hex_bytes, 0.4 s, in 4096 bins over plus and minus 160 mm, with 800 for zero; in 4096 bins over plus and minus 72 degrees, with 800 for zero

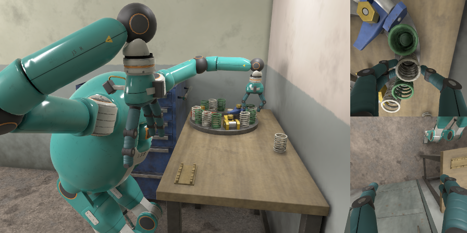R -69 218 489, 0 100 0, 29 0 96, 126, tips 0 -75 146, 12 74 147, -12 74 147. L 409 395 1314, -1 100 2, 97 2 -25, 44, tips 0 31 145, 12 -30 147, -12 -30 147. Base. Camera 1287, -1 31 95, 100 2 0

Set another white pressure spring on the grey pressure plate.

8008008008008008000008008008008008008008008008008027FC7938008008008DC80085380180079E80280079D803800800800
